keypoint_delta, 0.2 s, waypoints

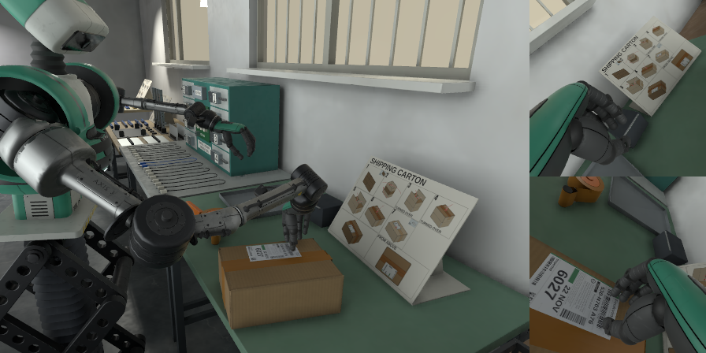R 72 444 818, 1 100 -1, -12 1 99, 30, tips 15 24 125, 21 69 126, 4 70 125, -13 70 122, -27 72 109. L -64 306 1164, 41 91 -9, -89 42 17, 16, tips 15 -31 124, 21 -62 126, 4 -62 125, -13 -63 121, -28 -65 109. Base. Camera 574, 0 31 95, 100 -1 0

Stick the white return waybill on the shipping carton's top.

R477503492500501497499500506t500500500i500501500r500500500l500500500 L500500500496502500504499499t500500501i500500500 B500500500
